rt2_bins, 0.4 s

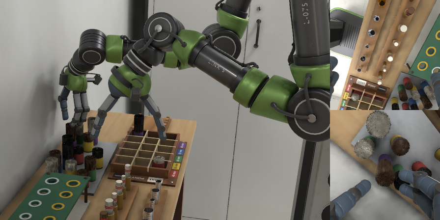R 592 -148 111, 8 9 -99, -76 65 0, 39, tips 0 -29 145, 12 28 147, -12 28 147. L 360 161 223, 0 0 -100, 96 26 0, 126, tips 0 75 145, 12 -74 147, -12 -74 147. Base. Camera 160 1187 675, 11 -93 -36, -99 -14 5

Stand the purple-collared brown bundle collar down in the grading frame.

0 128 127 118 128 128 128 175 128 128 128 128 128 128 128 128 128 128 128 128 128 128 128 0 128 128 128 128 128 128 128 128 128 128 128 128
